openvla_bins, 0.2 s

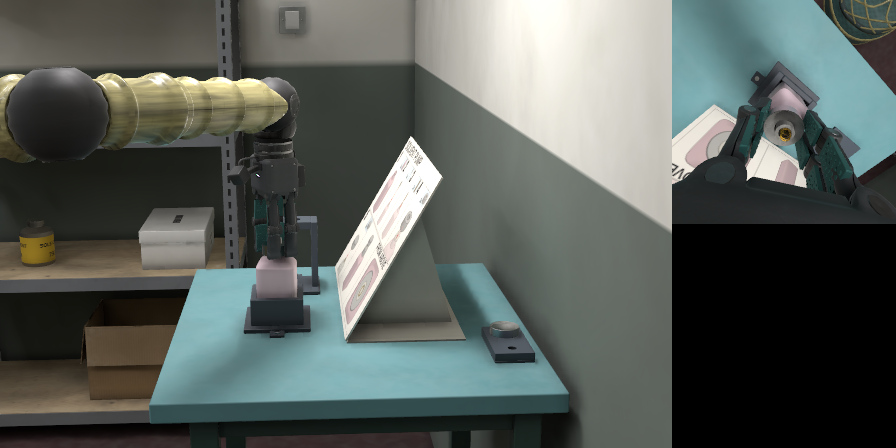R -100 32 1641, 1 97 24, -43 -21 88, 44. Base. Camera 553, -1 -97 -24

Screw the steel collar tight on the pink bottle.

127 129 129 129 203 146 82 128 128 128
